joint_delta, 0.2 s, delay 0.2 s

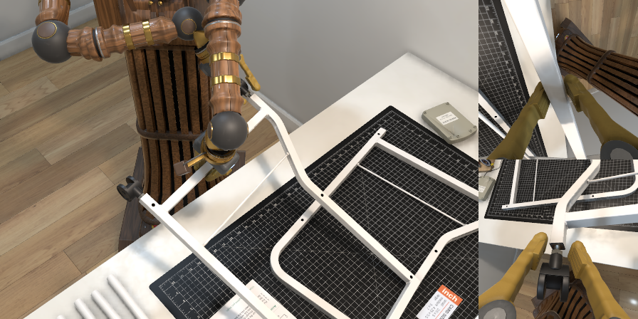R joints 74 -3 94 102 49 62 73, 352 237 1014, 22 65 -73, 63 -67 -40, 30. L joints 108 -11 -17 49 35 -81 133, 562 157 976, -31 -25 -92, -53 -76 38, 18. Torso joints 460. Camera 1299 252 1878, -65 -2 -76, -5 100 1

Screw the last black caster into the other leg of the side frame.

R659373373481460628343500 L502500500502499498498483
